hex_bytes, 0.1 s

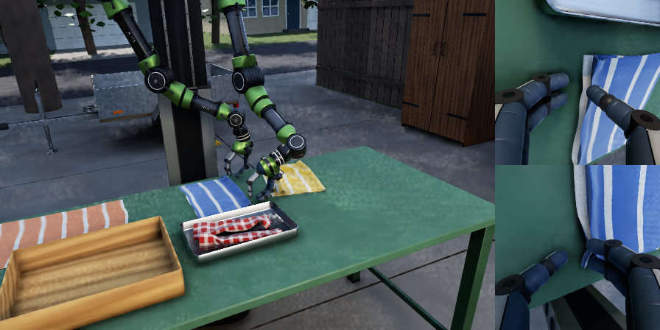R -90 641 1450, -37 88 -30, -82 -46 -34, 20, tips 0 -19 146, 12 18 146, -12 18 147. L 0 640 1236, -45 89 -13, -82 -46 -34, 20, tips 0 19 145, 12 -18 147, -12 -18 146. Base. Camera 673, -2 39 92, 100 5 0

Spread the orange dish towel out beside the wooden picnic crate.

7FF8B27BC8C37D9829D1B8007E47FB8008157F78008187F77FB8AC7BB8BA81980AD0E8008278008007DE8028007DA801800800800
